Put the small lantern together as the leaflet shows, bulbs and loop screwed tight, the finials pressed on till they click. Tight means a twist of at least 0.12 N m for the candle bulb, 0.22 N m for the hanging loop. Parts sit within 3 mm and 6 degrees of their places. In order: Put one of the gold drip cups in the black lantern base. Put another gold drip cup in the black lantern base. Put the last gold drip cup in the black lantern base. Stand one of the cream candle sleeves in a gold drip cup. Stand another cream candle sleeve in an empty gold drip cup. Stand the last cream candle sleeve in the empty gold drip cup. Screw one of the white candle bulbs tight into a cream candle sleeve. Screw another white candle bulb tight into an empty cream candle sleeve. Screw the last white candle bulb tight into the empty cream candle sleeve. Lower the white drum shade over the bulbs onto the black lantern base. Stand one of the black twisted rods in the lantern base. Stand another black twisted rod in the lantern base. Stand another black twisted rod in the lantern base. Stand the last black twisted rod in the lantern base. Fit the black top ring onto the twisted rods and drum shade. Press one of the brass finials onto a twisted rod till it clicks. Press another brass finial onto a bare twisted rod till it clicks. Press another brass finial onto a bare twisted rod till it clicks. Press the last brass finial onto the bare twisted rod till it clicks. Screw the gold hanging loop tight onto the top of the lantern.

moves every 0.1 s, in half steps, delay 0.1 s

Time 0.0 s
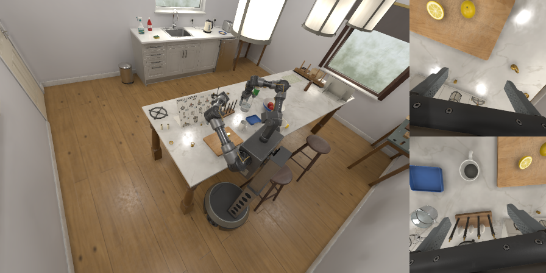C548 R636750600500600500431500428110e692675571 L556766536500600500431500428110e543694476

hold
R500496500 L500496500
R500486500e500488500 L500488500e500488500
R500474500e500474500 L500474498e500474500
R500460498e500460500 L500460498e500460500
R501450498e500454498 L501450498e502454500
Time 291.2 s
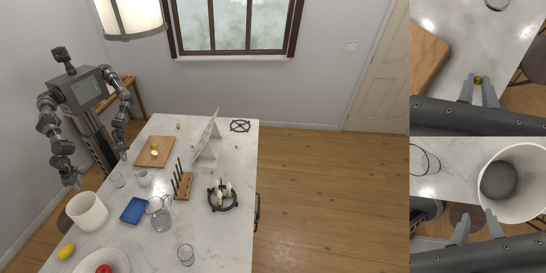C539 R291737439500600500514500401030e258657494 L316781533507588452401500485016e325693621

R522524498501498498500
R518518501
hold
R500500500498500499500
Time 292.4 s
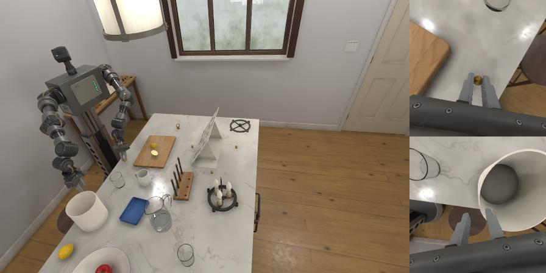C539 R294740439501600500514499401030e260661495 L316781533507587452401500485016e326693621

R494500515 L487500516500498500500 B511500492
R494500520500496500500 L486500522 B513500490
R497498523 L486500526500496500500 B514500489
R496498525500496500500 L485500528 B515500488
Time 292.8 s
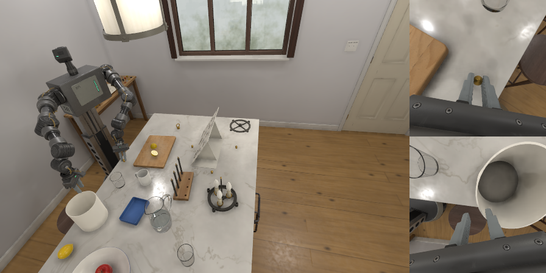C539 R292740438501600500514500401030e256657489 L315781532507587452401500486016e331694618

R499498527500496500500 L485500528502496501500 B515500488
R503500529500496500500 L487500532502496501500 B516500487
R504500530500496500500 L489500533500494500500 B516500487
R504500530500496500500 L489500533 B516500488
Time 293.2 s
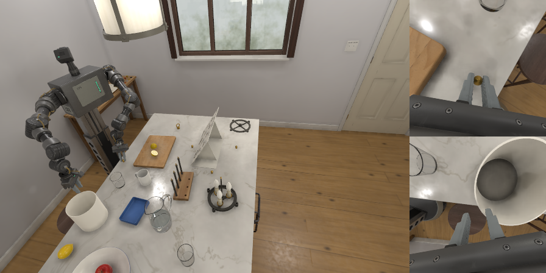C539 R290740438501600499513499401030e248654482 L314781531506588452401500487016e339695614

R507498529500494500500 L490500531500496500500 B515500489
R508498527500494500500 L491500529500496500500 B514500489
R509498525 L492500527500494500500 B512500490
R507500522502496501500 L496500525 B511500492
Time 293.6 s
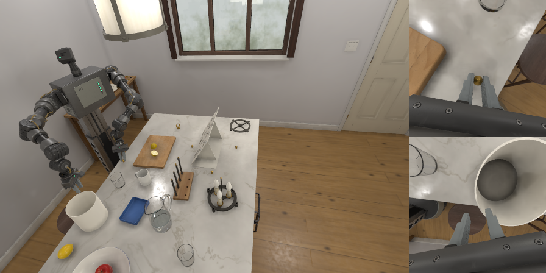C539 R291740438501600499513499401030e245652477 L314781531506588452401500487016e346696610

R510500519 L498500521500496500500 B509500494
R512500516500496500500 L501500519 B506500495
R512500511 L504500514500496500500 B504500497
R510498507500498500500 L504498509
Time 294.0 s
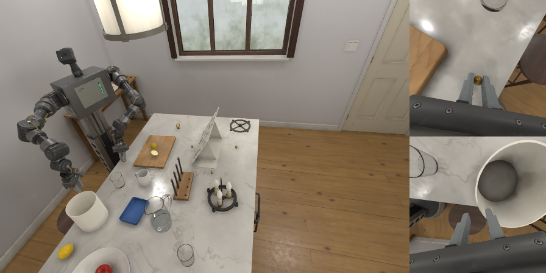C539 R292740438500600500513500401030e245652474 L315781532507588452401500487016e351697608

R511498506500498500500 L503498506
R509498505
R507498504 L503500504
hold
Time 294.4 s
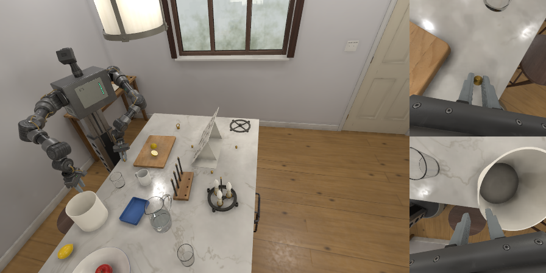C539 R294740439500600500514500401030e247652475 L316781533507587452401500485016e352697608

hold
L500498500500498500500
hold
hold
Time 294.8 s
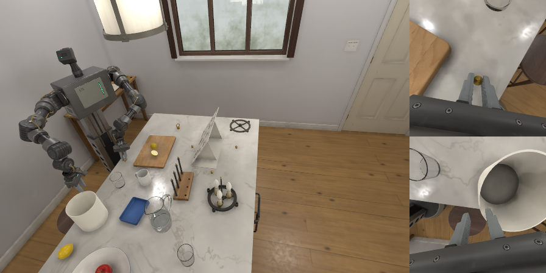C539 R294740439500600500515500401030e247652475 L316781533508587452401500485016e352697609

hold
R509486496
R515476492
R515478492500498500500
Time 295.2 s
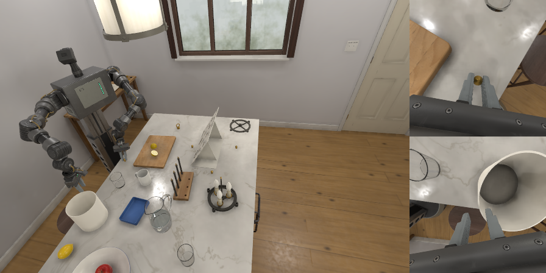C539 R295738439501600500514500401030e248652475 L316781533508588452401500484016e352697609

hold
hold
hold
R498522499
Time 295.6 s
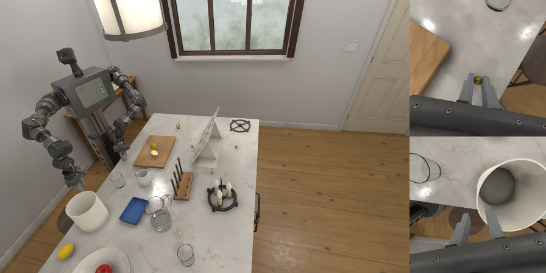C539 R297737438500600500515500401030e251651476 L316781533508587452401500484016e352697609

R498544499502500501500
R498560499
R501560498
R500556500
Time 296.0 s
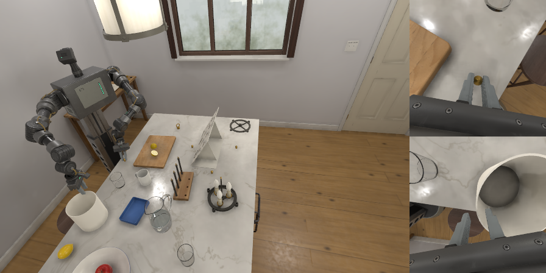C539 R296745438500600501515501401030e253655476 L316781533508587452401500484016e352697609

R499546502
R500526500
R500510500
hold
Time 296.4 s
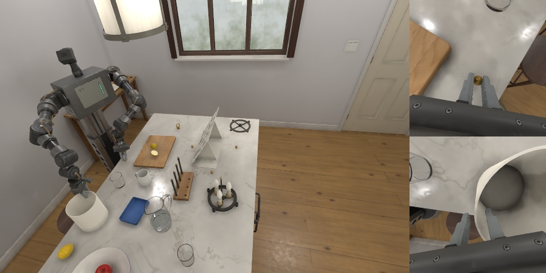C539 R296753437500600501515501401030e254661477 L316781533508587452401500484016e352697609

hold
hold
R500500500500500500470
hold
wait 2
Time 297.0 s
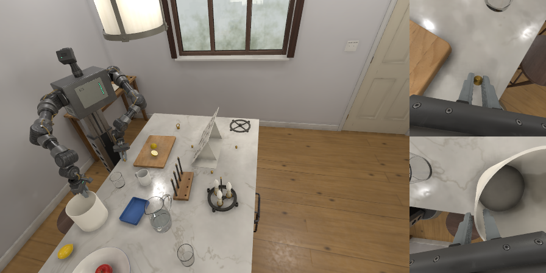C539 R296753437500600501515501401015e254661477 L316781533508587452401500484016e352697609

hold
hold
R499498502500500500500
hold
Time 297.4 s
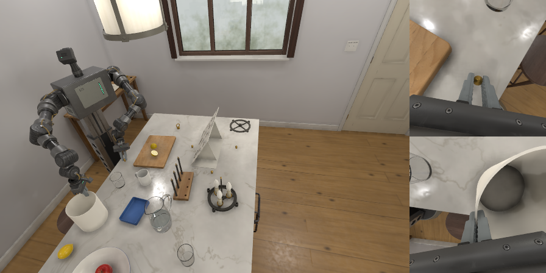C539 R296753437500600500515500401003e254661477 L316781533508587452401500485016e352697609

hold
hold
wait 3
R500496504
hold
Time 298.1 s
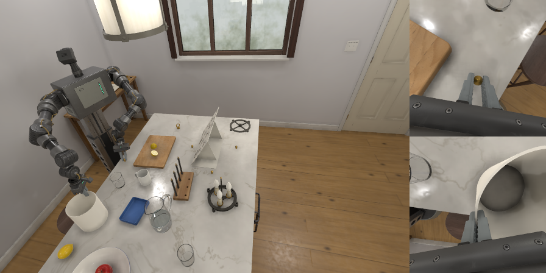C539 R296753437500600500515500401003e254661477 L316781533508588452401500484016e352697609

hold
R500498500
hold
R500486504 L507492508
R498462512 L522482519
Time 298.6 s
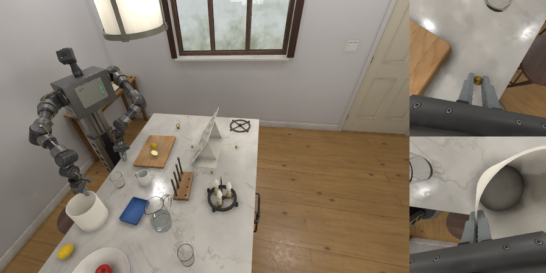C539 R296753438500600500515500401003e254661477 L316781533508587452401500484016e352697609

R497440535 L541468533500502500500
R494430565 L556458548500504500500
R493430589 L566448558
R492432595498500499500e444448490 L569444562500504500500
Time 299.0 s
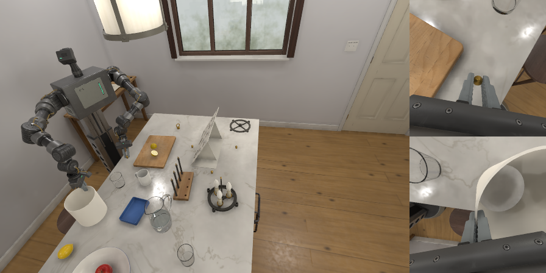C539 R296744444500600500515500401003e247654474 L323775538507587452401501486016e360693614

R493436598e454446496 L572444561
R492440595e470444502 L571446559502504501500
R492440595e477444506 L569446558501504503500
R492440595e484440509 L571446559
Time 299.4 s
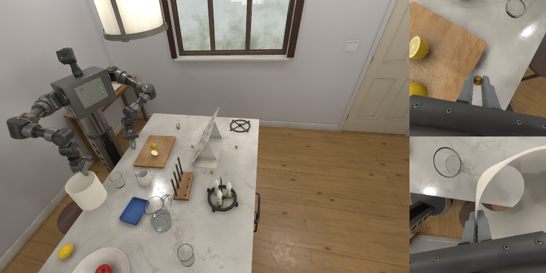C539 R294732463500600500515500401003e237644473 L337765550506587452401501488016e373684627

R491438597e491440513 L572446561500504500500
R491438597e495448513 L570444560500504500500
R491438597e499444518 L566446558500504500500
R492440595e506438523 L564450555502504501500
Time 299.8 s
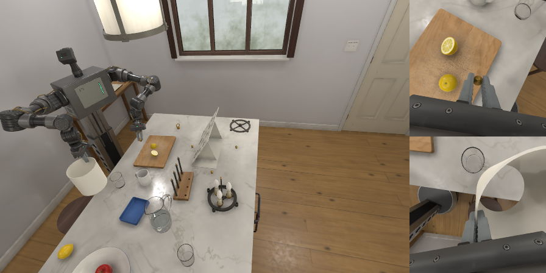C539 R292720481500600500515500401003e235633475 L351754561505587452400500491016e382674644

R492440595e509440525 L555458546
R492440595e512448525 L541468533500502500500
R493438598500498500500e515450526 L524480522
R492440595e518438535 L510490510
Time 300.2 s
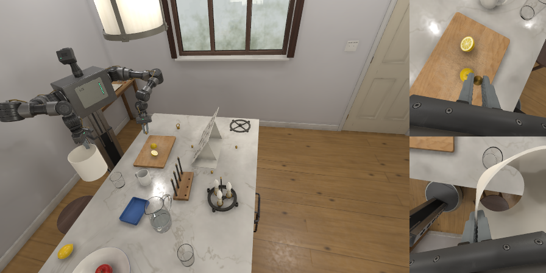C539 R291709500500600500515500401003e236622480 L362745570503588452400500493016e386667657

R491442593e517428543
R492444587e517432545
R494452574
R496464554
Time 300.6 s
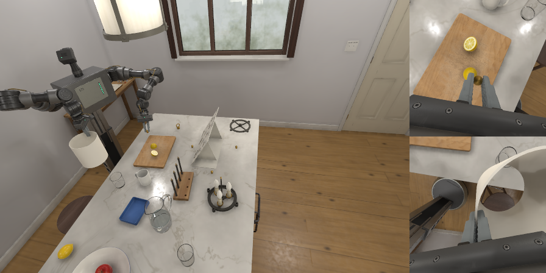C539 R289698518500600500515500401003e239610487 L363744572503588452400500493016e386666659

R498478533
R499490515
hold
hold
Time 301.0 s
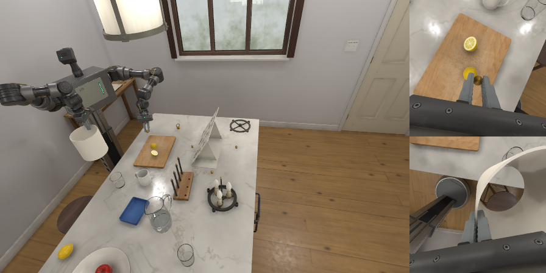C539 R289693525500600500516500401003e240606490 L363744572503588452400500493016e386666659

R500498500497500501500
hold
hold
hold
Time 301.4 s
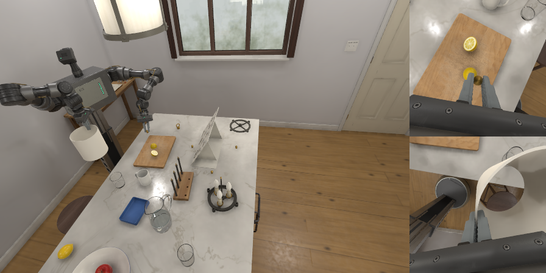C539 R289693525500600500516500401003e240605490 L363744572503588452400500493016e386666659

B499500504
B496500511
B494500519
B491500527
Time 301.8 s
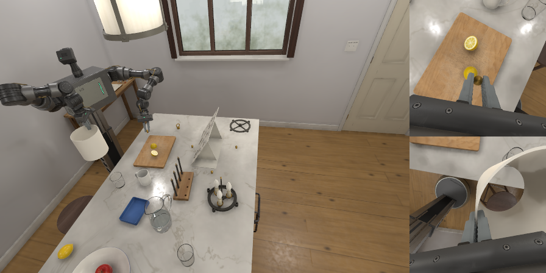C539 R289693526500600500517500401003e242605491 L363744573504588452400500492016e385666661

B489500535
L500498504 B486499544
R501496503 L500498504 B484499550
B481499555
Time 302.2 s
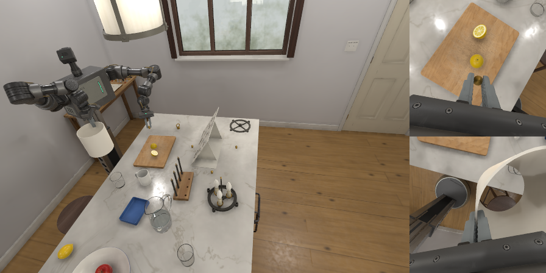C539 R295693534500600500526500404003e251605494 L364744588509588453402500482016e378666677

B479499561
B478499567
L498498504 B477498572
R498498504 B475498577
